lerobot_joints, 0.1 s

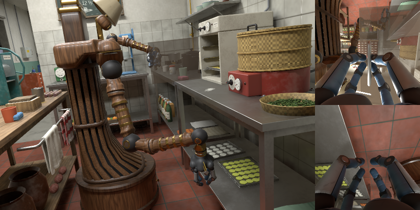R joints 79 17 -43 92 25 -107 -158, 496 -572 159, 8 21 -98, -61 78 11, 30, tips 0 -25 179, 24 0 179, 0 24 179, -24 0 179. L joints 94 121 -101 122 8 77 24, 406 276 770, -23 -92 -31, 74 4 -67, 17, tips 0 18 179, 18 0 179, 0 -18 179, -19 0 179. Torso joints 30. Camera 136 -1750 877, 13 97 -22, 98 -15 -11
{"right_j1.pos": 79.2, "right_j2.pos": 17.1, "right_j3.pos": -43.1, "right_j4.pos": 92.4, "right_j5.pos": 25.2, "right_j6.pos": -107.1, "right_j7.pos": -158.1, "right_grip.pos": 15, "right_thumb_x.pos": 0.0, "right_thumb_y.pos": -24.8, "right_thumb_z.pos": 178.9, "right_index_x.pos": 24.4, "right_index_y.pos": 0.0, "right_index_z.pos": 178.9, "right_middle_x.pos": 0.0, "right_middle_y.pos": 24.4, "right_middle_z.pos": 178.9, "right_ring_x.pos": -24.3, "right_ring_y.pos": 0.0, "right_ring_z.pos": 178.9, "left_j1.pos": 94.1, "left_j2.pos": 120.8, "left_j3.pos": -100.5, "left_j4.pos": 121.7, "left_j5.pos": 8.4, "left_j6.pos": 77.4, "left_j7.pos": 23.7, "left_grip.pos": 9, "left_thumb_x.pos": 0.0, "left_thumb_y.pos": 18.2, "left_thumb_z.pos": 178.9, "left_index_x.pos": 18.4, "left_index_y.pos": 0.0, "left_index_z.pos": 178.8, "left_middle_x.pos": -0.2, "left_middle_y.pos": -18.3, "left_middle_z.pos": 178.9, "left_ring_x.pos": -18.7, "left_ring_y.pos": 0.2, "left_ring_z.pos": 178.8, "t1.pos": 30.2}

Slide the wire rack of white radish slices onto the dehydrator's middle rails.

{"right_j1.pos": 77.3, "right_j2.pos": 13.2, "right_j3.pos": -44.5, "right_j4.pos": 96.2, "right_j5.pos": 23.0, "right_j6.pos": -106.4, "right_j7.pos": -156.5, "right_grip.pos": 15, "right_thumb_x.pos": 0.0, "right_thumb_y.pos": -24.7, "right_thumb_z.pos": 178.8, "right_index_x.pos": 24.7, "right_index_y.pos": 0.0, "right_index_z.pos": 179.1, "right_middle_x.pos": 0.0, "right_middle_y.pos": 24.7, "right_middle_z.pos": 179.1, "right_ring_x.pos": -24.7, "right_ring_y.pos": 0.0, "right_ring_z.pos": 179.1, "left_j1.pos": 94.2, "left_j2.pos": 120.8, "left_j3.pos": -100.5, "left_j4.pos": 121.8, "left_j5.pos": 8.4, "left_j6.pos": 77.3, "left_j7.pos": 23.7, "left_grip.pos": 9, "left_thumb_x.pos": 0.0, "left_thumb_y.pos": 18.2, "left_thumb_z.pos": 177.9, "left_index_x.pos": 18.4, "left_index_y.pos": 0.0, "left_index_z.pos": 179.2, "left_middle_x.pos": -0.2, "left_middle_y.pos": -18.6, "left_middle_z.pos": 179.0, "left_ring_x.pos": -20.3, "left_ring_y.pos": 0.1, "left_ring_z.pos": 179.5, "t1.pos": 30.2}
